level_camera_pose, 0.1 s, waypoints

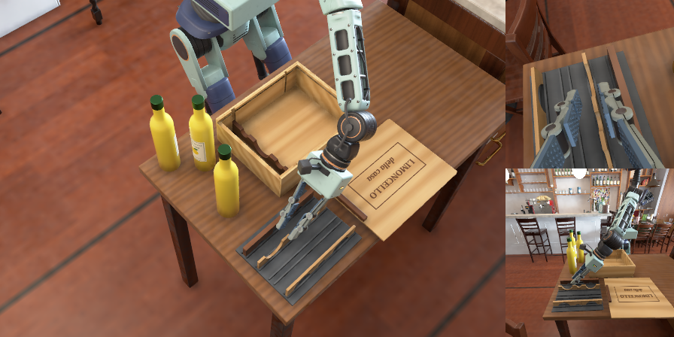R 92 1195 598, -47 76 -45, -69 0 72, 25. Base. Camera 1287, 0 85 53, 100 -1 0
R523799399453576455431500572025 B500500500

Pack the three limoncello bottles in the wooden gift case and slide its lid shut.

R523803399453576454430500571025
